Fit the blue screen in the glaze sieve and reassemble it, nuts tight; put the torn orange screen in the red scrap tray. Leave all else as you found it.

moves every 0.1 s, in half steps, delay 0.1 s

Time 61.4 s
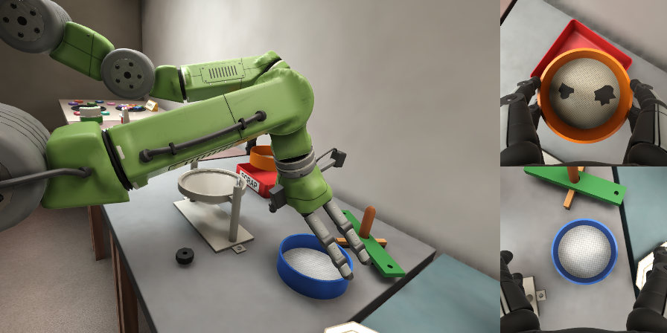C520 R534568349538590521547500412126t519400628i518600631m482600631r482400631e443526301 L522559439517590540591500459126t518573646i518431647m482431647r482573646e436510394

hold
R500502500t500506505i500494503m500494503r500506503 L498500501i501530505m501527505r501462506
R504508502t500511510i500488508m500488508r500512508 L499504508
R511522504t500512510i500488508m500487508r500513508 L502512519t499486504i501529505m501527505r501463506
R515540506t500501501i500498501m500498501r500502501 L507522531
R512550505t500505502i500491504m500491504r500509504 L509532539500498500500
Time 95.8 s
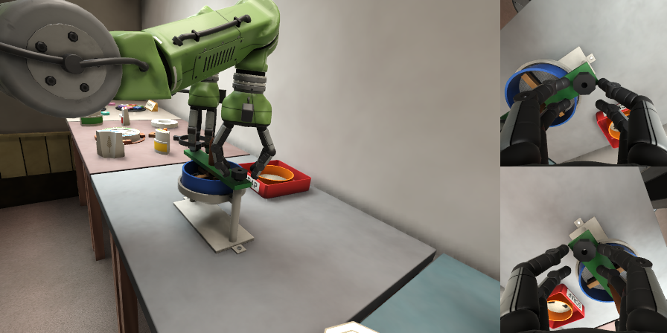C520 R498548372499600499403499477039t519472646i518527647m482528647r482472646e451505314 L474548408499600500476500597039t518527647i518472646m482472647r482527646e405511387

R482498491502392499500 L492498512500392497500
R484502487500392500500 L488500510502392499500
R489498486500392500500e492504491 L485498510500392500500e489484499
R490500485500392500500e494518492 L484500508500392500500
R493498482500392500500 L483500504500392500500
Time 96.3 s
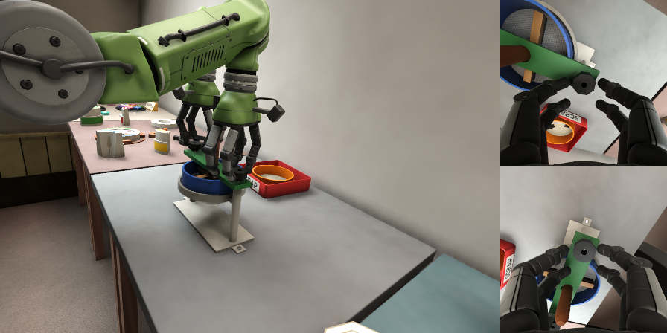C520 R495548370500600500456500410039t519472646i518527647m482528647r482472646e449505312 L471548411500600500410500544039t518527647i518472646m482472647r482527646e403511387

R496500480498392501500e495504491 L482500500500390500500e486496496
R500496482500392500500e496510493 L482496497500392500500e479482494
R503500482500392500500e498510494 L482500494500392500500e481490492
R507500484500392500500e498500494 L484500490500392500500e484502493
R510498487500390500500e499496496 L487498487502390499500e488506495
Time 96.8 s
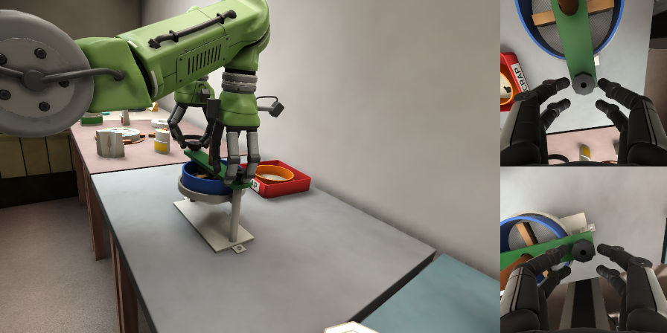C520 R495548365500600500550500413039t519472646i518527647m482528647r482472646e447508309 L467548410500600500414500450039t518527647i518472646m482472647r482527646e399509386

R510500490500404500500 L490500488500404500500e492512496
R508500494500426500500 L492500491500426500500e497512500
R505498496500454500500 L496498493500454500500e500508500
R500500497500480500500 L496498495500480500500e500504500
hold
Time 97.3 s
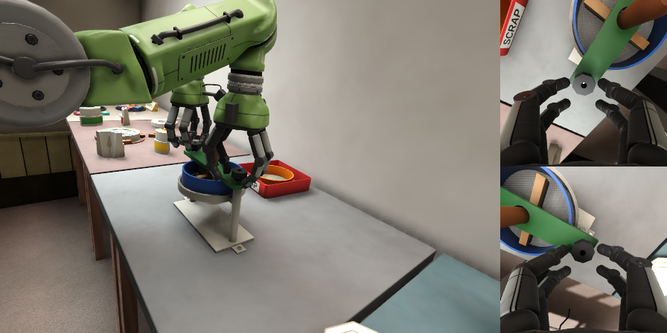C520 R497548363500600500593500462039t519472646i518527647m482528647r482472646e447505308 L466548408500600500463500407039t518527647i518472646m482472647r482527646e397512385

R499498498
Ri500499500m500499500 Lt500499500m500501500
Rt500505500i500494500m500494500r500505500 Lt500493500i500505501m500506500r500495501
Rt500511500i500489500m500488500r500511500 L499500498500502500500t500489500i500511501m500512500r500489501
R497500500500502500500t500511500i500493500r500511500 Lt500494500i500511500r500489500
R499500498500504500500t500498500i500498500m500495500r500504500 L500498500500504500500t500500499i500501500m500505500r500494500
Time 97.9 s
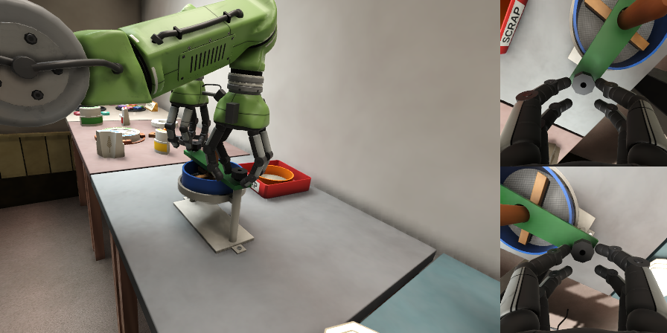C520 R497548363500600500593500463031t519476646i518523647m482523647r482476646e447505308 L465548408500600500463500407030t518522647i518476647m482477647r482523647e397512385

R499500498i500500499m500497500r500504500 Lt500495498i500506498m500503499r500496499
R499500498500504500500t500507498i500489497m500493498r500506498 L499500498500504500500t500488496i500514495m500509496r500491496
R497500500500514500500t500515496i500482494m500486494r500513495 L500500500500514500500t500483495i500521493m500516493r500484493
R493498501500532500500t500518495i500477492m500482492r500517493 L501498504500532500500t500483494i500522492m500516493r500484493
R490498503500560500500 L502498509500560500500m500510496r500490496
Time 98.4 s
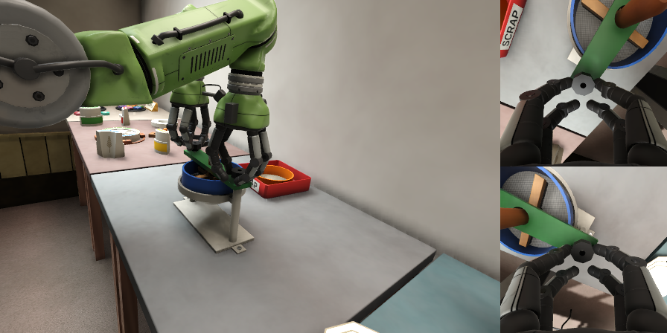C520 R497548364500600500590500457027t519477647i518521647m482511645r482487644e447506308 L465548408499600500458500409027t518520647i518478647m482490643r482510643e397511385

R486498509500590500500i500477491m500493497 L507498512502588499500e503480503
R486498511499608498500r500507497 L512498511502606499500e505476503
R487498513500612500500i500478491e503516510 L515498509500612500500m500506497r500494497e509482505
R491500515500612500500e505506509 L515498506500612500500e515490506
R494500518500612500500 L517498502499612498500e515494506
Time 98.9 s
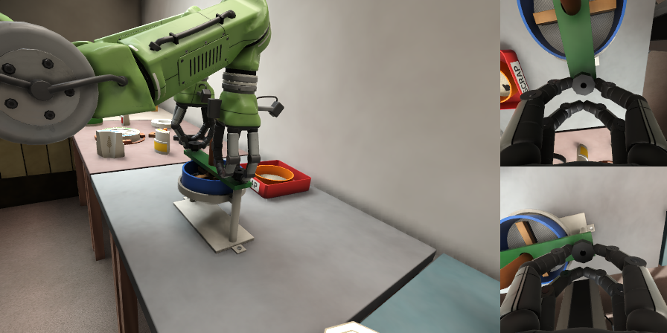C520 R495548366500600500534500406026t519479647i518521647m482505642r482493642e448510310 L468548411499600500406499465026t518521647i518479647m482494642r482506642e399507386

R497498518500612500500e507498515 L519498498499612498500e517496504
R501498517500612500500 L516498495500612500500e513494503
R505498516500612500500 L515498490502612499500e511494501
R508498516502612499500e510494515 L515498487499612498500e510500500
R511498514502612499500 L511498486499612498500e507500499
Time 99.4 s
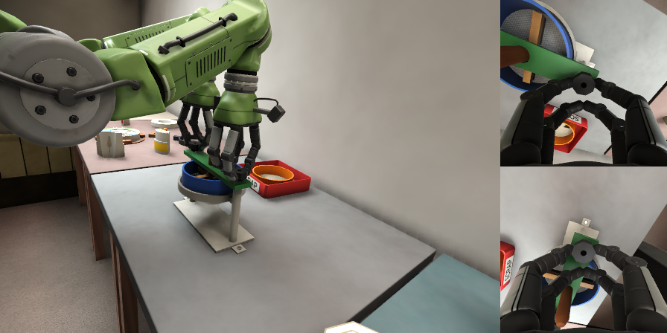C520 R495548370500600499438499421026t519479647i518522647m482505642r482493642e450511314 L472548410499600500421499561026t518521647i518479647m482494642r482506642e402505386

R513498510501612502500 L509498482500612500500e505500496
R516498507501612502500e510490510 L505498481500612500500e505504496
R517498504500612500500 L502498480500612500500e499502496
R517498502502612499500e508498506 L498498478499612498500e492498494
R516498497502612499500 L494498479499612498500e491500495
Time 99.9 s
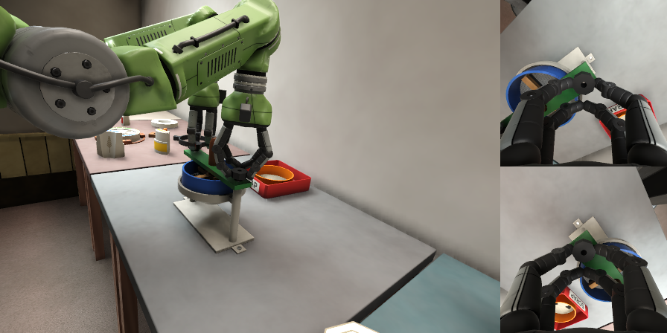C520 R499548372499600499401499511026t519480647i518522647m482505642r482493642e453509316 L474548406499600500511500599026t519521647i518479647m482494642r482506642e403506386

R515498493502612499500e505508503 L490498482498612501500e491502495
R515498490500612500500e501484494 L489500483500612500500e491506495
R513498487500612500500 L486498486500612500500e486506496
R510498487500614497500e498492491 L483498488500612500500e485504494
R507498484500614497500e494494489 L481498492498612501500e485506497
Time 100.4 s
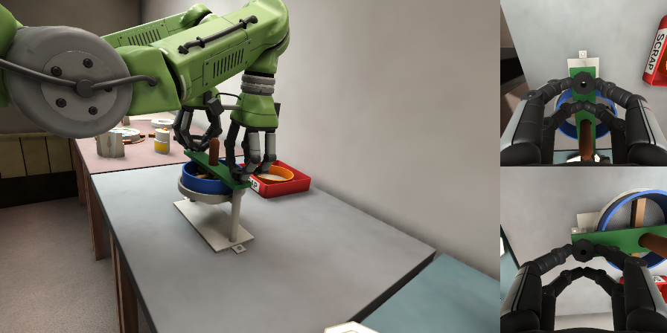C520 R502548369499600500456500590026t519479647i518522647m482505642r482493642e454509315 L472548403500600500590500544026t519521647i518479647m482494642r482506642e400506384

R503498482500612500500e493494488 L482500497498612501500e485504497
R500498482500612500500 L482500500500614500500e485500497
R496498483502612499500e490506488 L481498502500612500500e485500497
R493498482500612497500e487500485 L482498507500612500500e489504499
R490498485499614498500e487500487 L485500510500612500500e492502499
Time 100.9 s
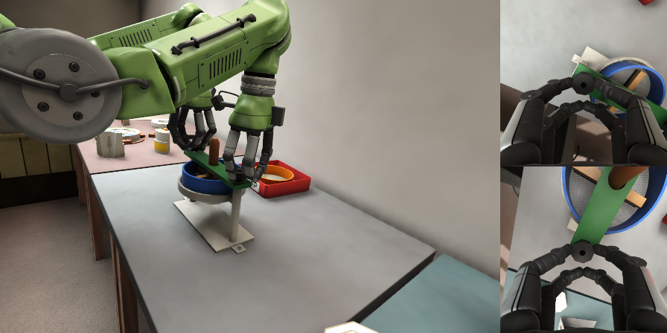C520 R502548365500600501562500579026t519478647i518521646m482505642r482493642e451509312 L467548403500600500579500439026t519520647i518479647m482494642r482506642e395508384

R487498487500614500500e490506490 L489498512502612499500e493498501
R485498491502612499500e492512494 L491498515503612500500e497492503
R488498495500584500500 L496498511501586502500
R495498497500540500500 L498498504500540500500
L498498501500510500500
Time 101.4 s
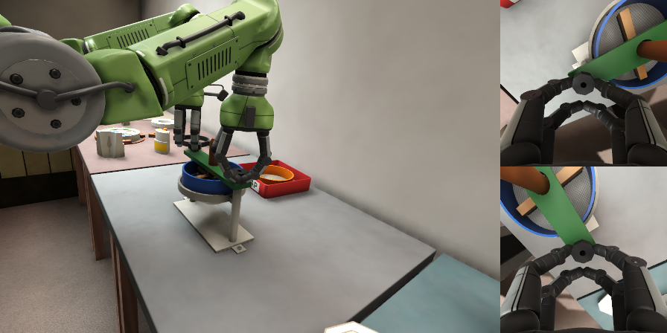C520 R499548363500600500600500503026t519478647i518520646m482505642r482493642e449511310 L465548406500600500503500400026t518520647i518478647m482494642r482506642e394506384

hold
hold
hold
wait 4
R499498496499498498500t499511496i501485495m500495498r500505498 L499498498500498500500t500489496i501515495m500504498r500496498
R500498497499496498500t500503499i500495499m500499499r500501499 L499498498500496500500t500497499i500505499m500501500r500499500
